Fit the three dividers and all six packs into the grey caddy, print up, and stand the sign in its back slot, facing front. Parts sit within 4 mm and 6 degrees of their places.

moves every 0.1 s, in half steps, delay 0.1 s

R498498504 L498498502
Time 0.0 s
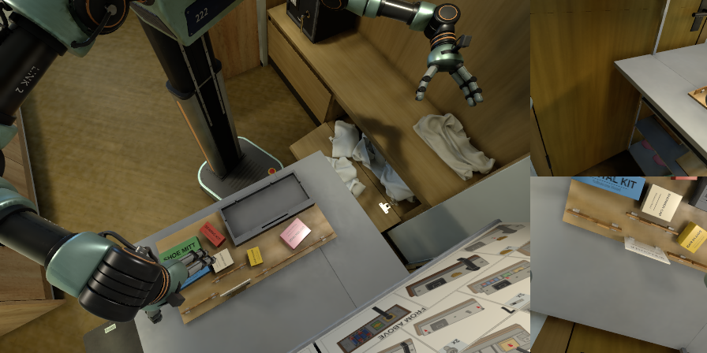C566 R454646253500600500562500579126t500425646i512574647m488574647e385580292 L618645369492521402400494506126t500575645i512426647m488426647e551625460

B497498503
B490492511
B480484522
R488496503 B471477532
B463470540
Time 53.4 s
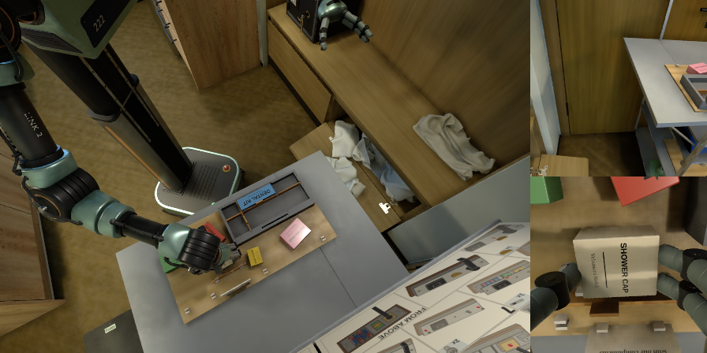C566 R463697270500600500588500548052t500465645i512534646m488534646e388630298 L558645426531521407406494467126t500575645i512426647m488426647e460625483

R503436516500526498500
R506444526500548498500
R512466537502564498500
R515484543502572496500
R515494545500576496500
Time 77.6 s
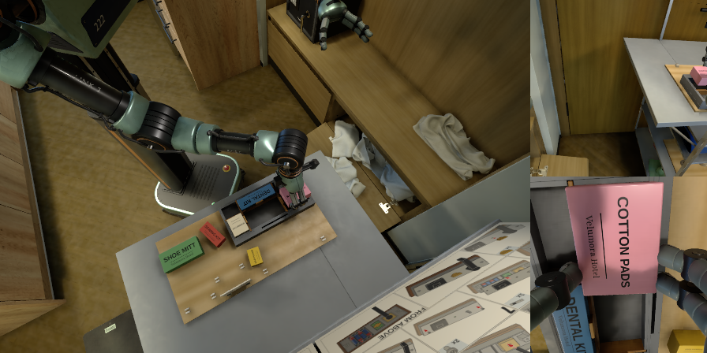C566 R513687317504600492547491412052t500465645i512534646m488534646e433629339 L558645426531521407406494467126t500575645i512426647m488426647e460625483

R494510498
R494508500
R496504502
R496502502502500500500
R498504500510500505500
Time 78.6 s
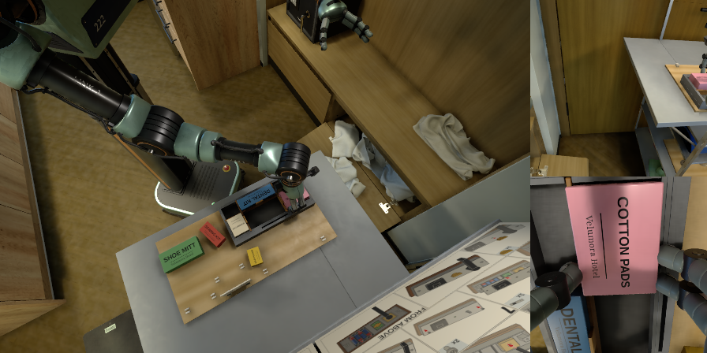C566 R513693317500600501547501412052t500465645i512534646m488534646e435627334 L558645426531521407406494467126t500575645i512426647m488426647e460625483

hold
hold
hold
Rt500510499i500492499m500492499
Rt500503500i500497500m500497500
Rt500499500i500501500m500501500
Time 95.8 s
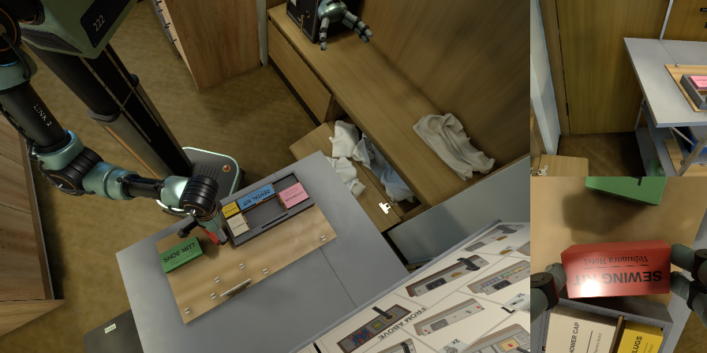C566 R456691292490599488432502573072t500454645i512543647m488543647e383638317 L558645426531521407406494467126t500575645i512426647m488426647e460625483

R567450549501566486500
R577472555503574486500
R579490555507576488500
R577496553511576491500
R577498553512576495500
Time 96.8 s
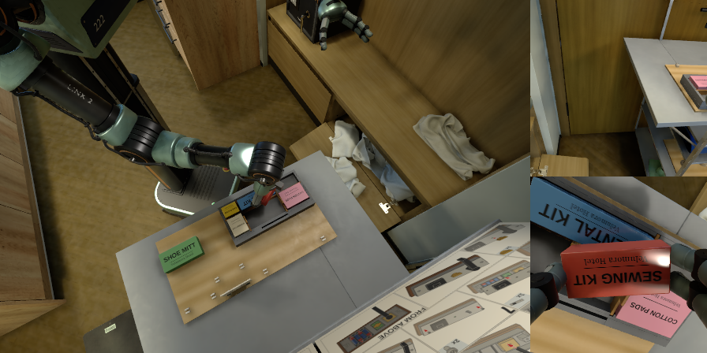C566 R498683321495599514559492581072t500454645i512543647m488543647e422634333 L558645426531521407406494467126t500575645i512426647m488426647e460625483

R565510544517566517500
R546508533511550513500
R525504518504528506500
R508500507502512502500
hold
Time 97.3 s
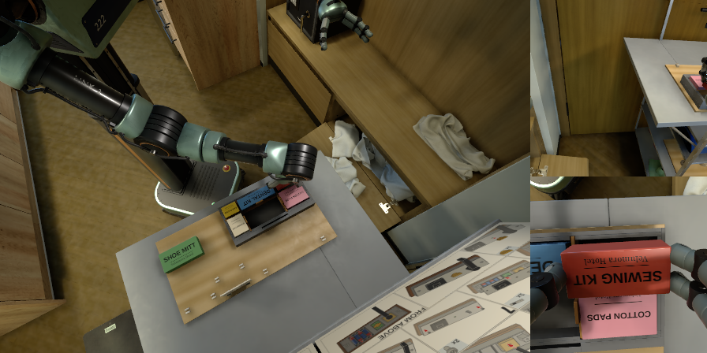C566 R511686330492596527589494546072t500454645i512543647m488543647e438624333 L558645426531521407406494467126t500575645i512426647m488426647e460626484

R496498498500500498500
hold
R498500500
R498504502498500500500
R498510504
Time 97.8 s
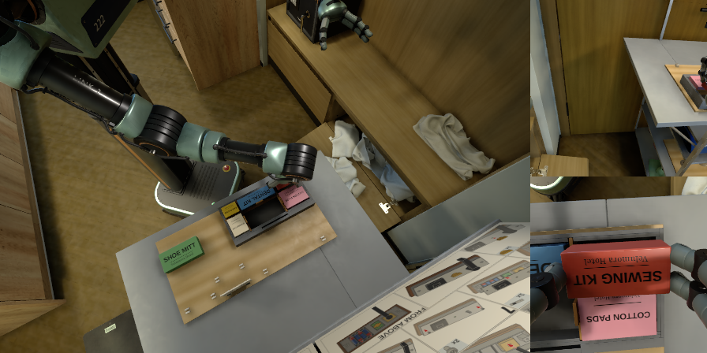C566 R511686330493596527589494546072t500454645i512543647m488543647e438625333 L558645426531521407406494467126t500575645i512426647m488426647e460625484

R496512504498500498500
R496512500
R496510498
R498508496
R496504496
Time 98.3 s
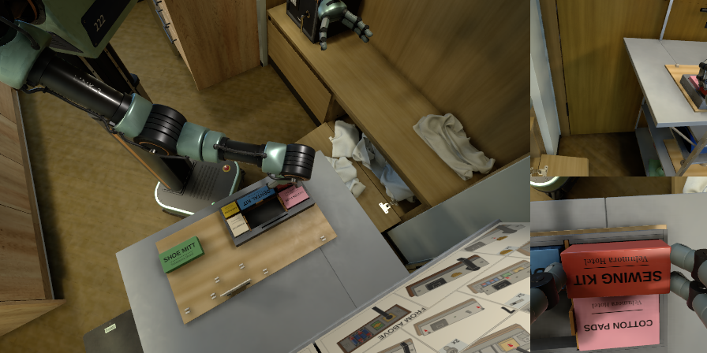C566 R511690331494597525589494546072t500454645i512543647m488543647e437625333 L558645426531521407406494467126t500575645i512426647m488426647e460625484

R496502496498500500500
R496506502486500501500
R497510510476502502500
R497506508482502501500
R498500502
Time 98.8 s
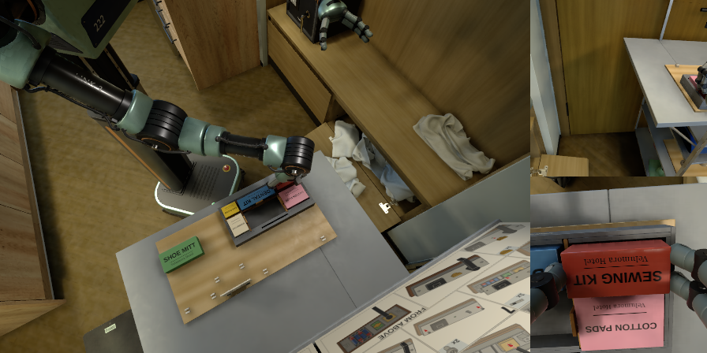C566 R511692331493599514589500546072t500454645i512543647m488543647e437626338 L558645426531521407406494467126t500575645i512426647m488426647e460625484

hold
hold
hold
hold
hold
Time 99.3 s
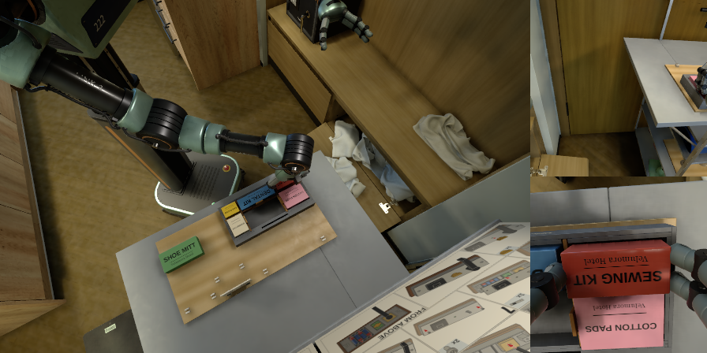C566 R511692331493599513589500546072t500454645i512543647m488543647e437626338 L558645426531521407406494467126t500575645i512426647m488426647e460625484

hold
R496496500
hold
hold
R498498500
Rt500507500i500494500m500494500
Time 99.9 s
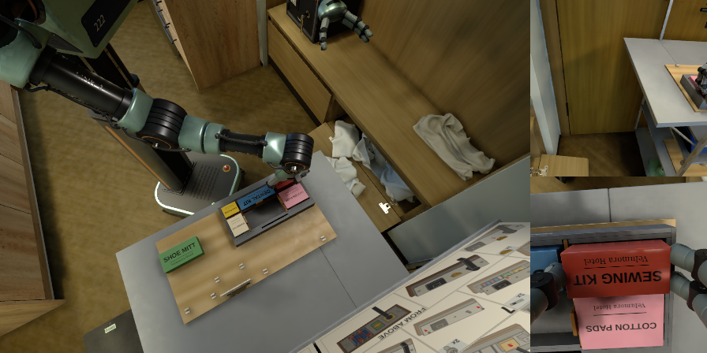C566 R511692331493599513589500546074t500453646i512544647m488544647e437626338 L558645426531521407406494467126t500575645i512426647m488426647e460625484

Rt500501500i500500501m500500501
Rt500499500i500502500m500502500
Rt500497500i500502500m500502500
Rt500496500i500503500m500503500
Rt500495500i500505500m500505500
Rt500498500
hold
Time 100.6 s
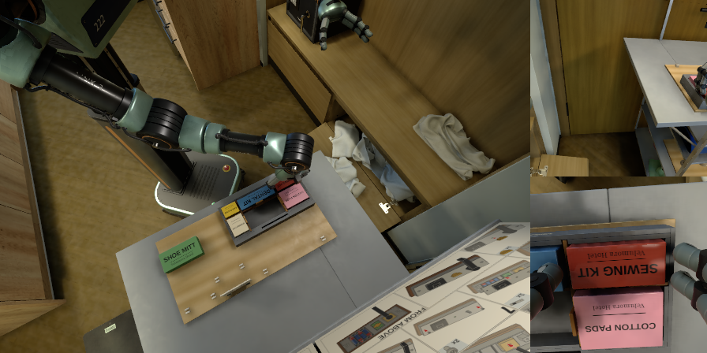C566 R511692331493599513589500546084t500448646i512549647m488549647e437626338 L558645426531521407406494467126t500575645i512426647m488426647e460625484

hold
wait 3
R496492498t500507500i500496500m500496500
R494484498500498500500
R483478489498490500500i500496500
R465478478498480498500i500496500m500496500
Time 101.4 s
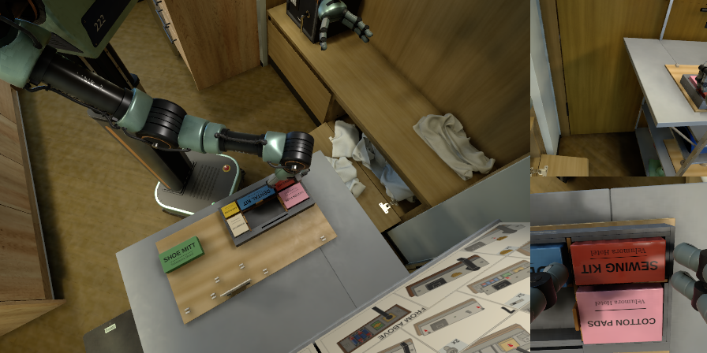C566 R510689330493599512587500549075t500455646i512547647m488547647e436627338 L558645426531521407406494467126t500575645i512426647m488426647e460625484

R443486460498466498500i500496500m500496500
R421494447496454498500
R410498438496446498500t500499500m500499500
R410500438496446496500t500505500i500495500m500495500
R408500436496444496500t500502500i500499500m500499500
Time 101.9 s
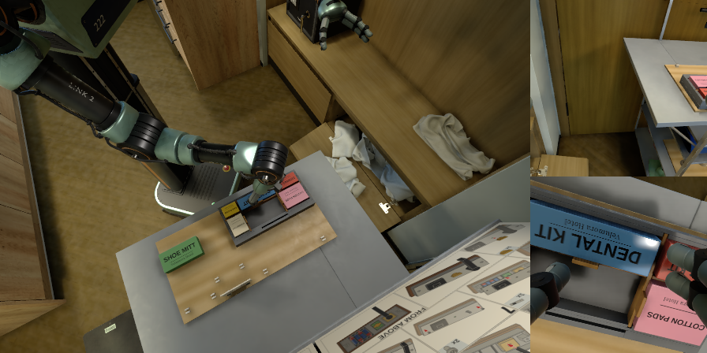C566 R492687318492599507563500577071t500455646i512543647m488544647e422634335 L558645426531521407406494467126t500575645i512426647m488426647e460625484

R408500438498444498500t500501500i500501500
R408500436498444496500t500498500
R408500436498444496500
R408500436498444496500t500499500
R408500436500444496500
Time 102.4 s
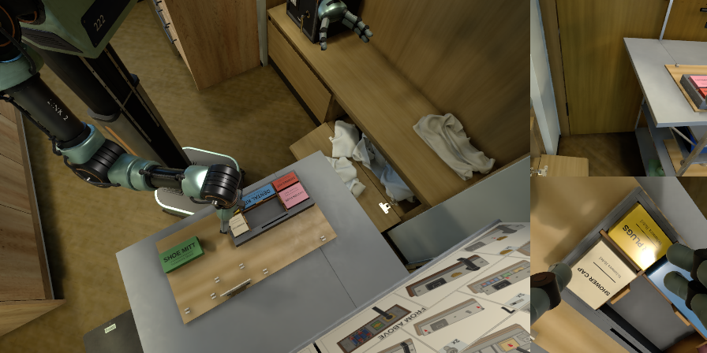C566 R468687301495600501515500599069t500456646i512543647m488542647e397639322 L558645426531521407406494467126t500575645i512426647m488426647e460625483

R408502436500446496500
R408506436500444494500
R416510442502448494500
R421510447502452496500
R446506464502468498500
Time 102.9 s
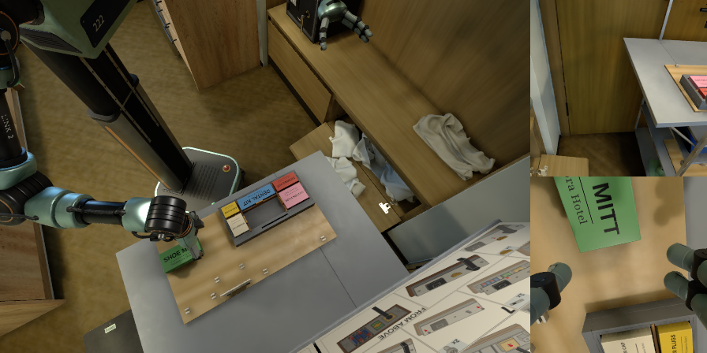C566 R442690282500600500461500592070t500456646i512543647m488542647e364620292 L558645426531521407406494467126t500575645i512426647m488426647e460625483

R469504480502482498500
hold
R496498500
hold
hold
